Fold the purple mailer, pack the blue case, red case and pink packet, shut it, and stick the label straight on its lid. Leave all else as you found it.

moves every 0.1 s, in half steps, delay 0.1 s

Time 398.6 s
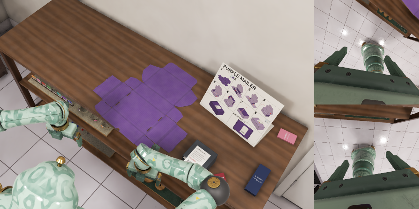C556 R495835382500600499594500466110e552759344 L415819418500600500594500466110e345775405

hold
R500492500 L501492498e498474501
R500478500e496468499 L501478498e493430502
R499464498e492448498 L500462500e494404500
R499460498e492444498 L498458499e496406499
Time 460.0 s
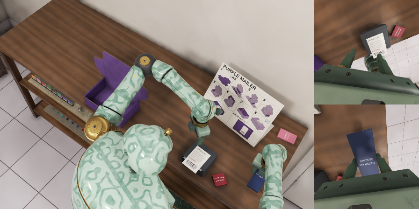C556 R624853398501600500580499441054e599794330 L555827425499600500509500400084e503765469

R500380500 L577512419499590498500
R500380500 L577512419499590498500
R500388500 L575518420499590498500
R498426499 L563542431499592498500
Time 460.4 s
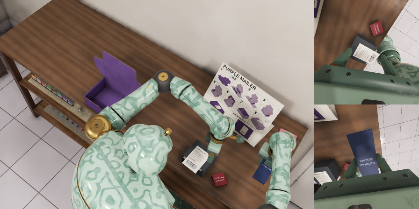C556 R624829399500600500580499441054e599780332 L571830408499600500447499415084e519776454

R498470499 L547568448501590498500
L528592471501590498500
L510598488499584498500
L501566498499554498500
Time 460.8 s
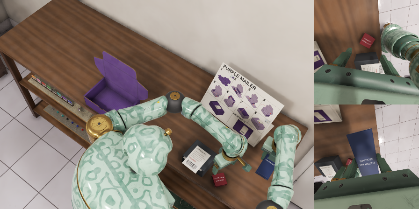C556 R624823398500600499580500441054e598778332 L580846399498600500406498465084e525794445

L498524499
L498502499501504498500
hold
hold
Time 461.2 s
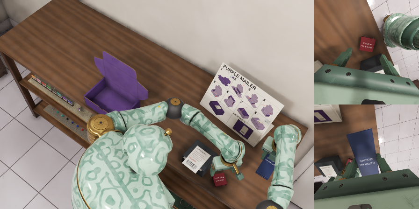C556 R624823398500600500580499441054e598778332 L580851399499600500402499481084e525797445

L499542489501498498500
L500580479500496500500
L499588483500496500500
L500570494
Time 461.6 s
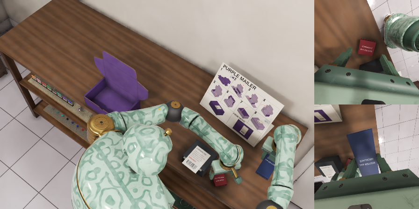C556 R624823398500600499580499441054e598778332 L580862396499600500402499480084e525805442

L498548499
L498528499
hold
hold
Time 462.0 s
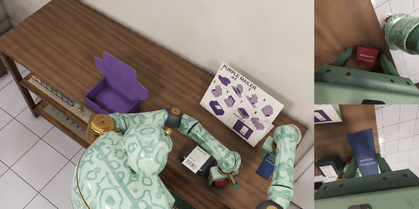C556 R624823399500600499580499441054e598778332 L580871396500600500402500479084e524809441

hold
L498500499500500500460
L500500500500500500460
L500500500500500500460
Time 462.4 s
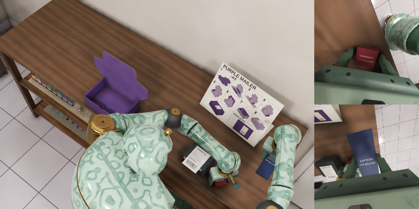C556 R624823398500600499580499441054e598778332 L580871396500600500402500479055e524809441

L498498499500500500490
L498498499500500500490
L498498499500500500490
hold
hold
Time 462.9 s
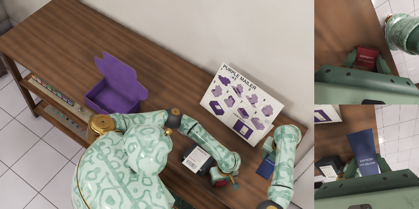C556 R624823399500600499580499441054e598778332 L580871396499600500402499479054e524809441

L500498500
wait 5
L499498498
hold
hold
hold
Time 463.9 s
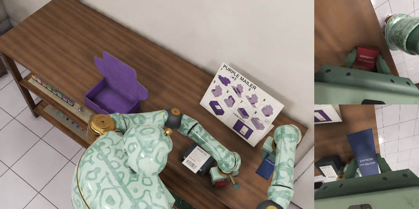C556 R624823398500600499580499441054e598778332 L580871396499600500402499479054e524809441

L498454499
L498410501
L489384503500496500500
L476382503500492500500
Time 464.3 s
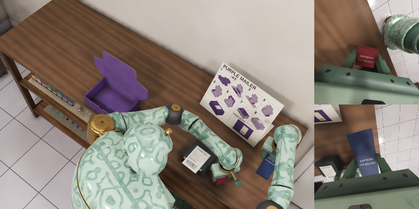C556 R624823398500600500580500441054e598778332 L579853396500600500403500477054e525800444

L471378506500490500500
L469378505499490502500
L469378505499490502500
R491500501500496500500 L469380507501490502500
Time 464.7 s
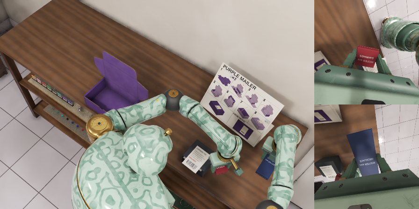C556 R623823399500600499581500441054e598778332 L573828397501600499404501470054e523782450

R450510506500478500500 L462384514501490502500
R405522511500458500500 L453392523499490502500
R381526514500446500500 L436424545499490502500e449444549
R376526514499444502500 L418458569499490502500e434470574
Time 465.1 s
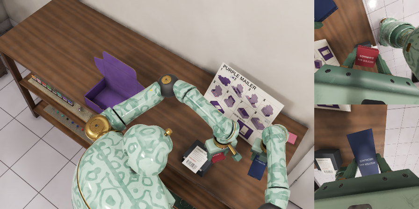C556 R608827400501600500593499463054e599781330 L564810402501600500406501465054e515765456

R378528515499444502500 L410482583499490502500e419488586
R378530515499444504500 L407492585499490502500
R377528513499444504500 L408496583501490502500
R377528513499444502500 L408496583501490502500
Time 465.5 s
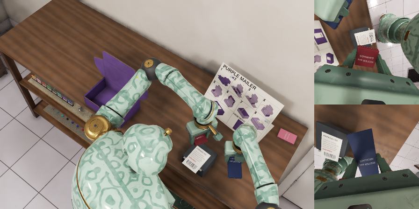C556 R579834404501600500600499508054e598785334 L543808422501600500410501457054e497764474

R379528513499444502500 L407496585501490502500
R376528514499444502500 L407498586501490502500
R376528514500444500500 L407498586501490502500
R386526511500448500500 L407496585499490502500e376522535
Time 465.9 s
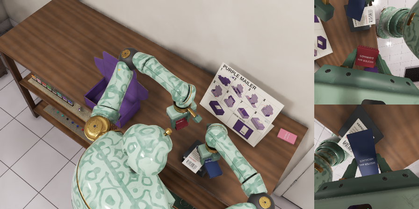C556 R557839407501600500590500543054e594789346 L527808438501600500412501452054e473765485

R429516506501468502500 L408496583499490502500e375530527
R472504502 L407496585501490502500
R498498499 L408496583501490502500
R501498498500500500500 L414498576501492502500
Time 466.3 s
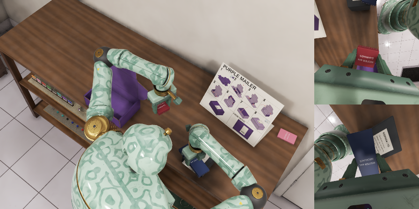C556 R548841408500600500583500555054e592792351 L508807456501600499416501446054e446772489

L443500550501494502500
hold
R502500499
R502500499 L501498498
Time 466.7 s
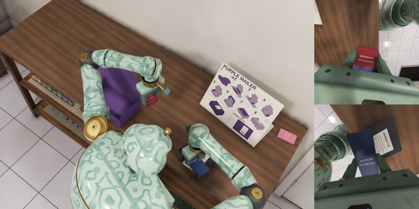C556 R548841408500600500583500555054e592792351 L501807462500600500417500444054e437774488

hold
hold
hold
L500500500
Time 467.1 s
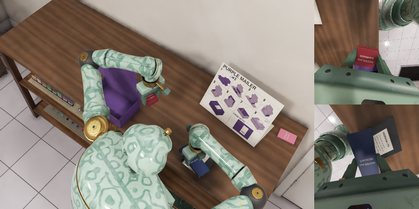C556 R548841408500600500583500555054e592792351 L501807462500600500417500444054e437774488

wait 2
L498498499
hold
B500501501
B499505503
